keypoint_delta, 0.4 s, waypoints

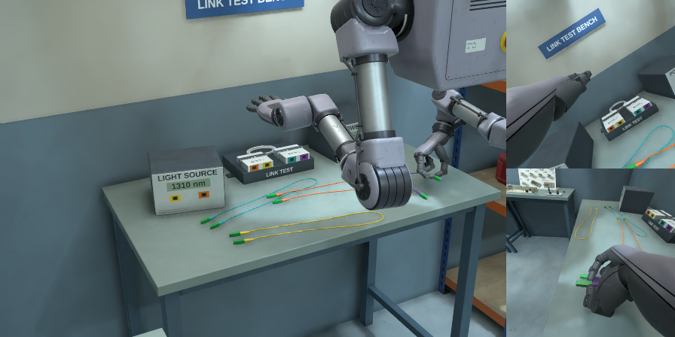R 499 743 1579, 15 87 -48, -99 10 -14, 0, tips 15 37 108, 22 56 109, 5 45 63, -12 43 56, -28 40 51. L 47 564 1540, -7 85 53, 31 52 -80, 29, tips 55 -104 74, 30 -143 97, 5 -153 102, -20 -145 98, -44 -120 88. Base. Camera 789, -1 40 92, 100 3 0

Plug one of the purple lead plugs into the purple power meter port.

R488507527484474456485479466t502512494i499488493m500500501r500500501l500500501 L516515557508501494526508492i500500500m500499500r500500500l499498497 B500500500
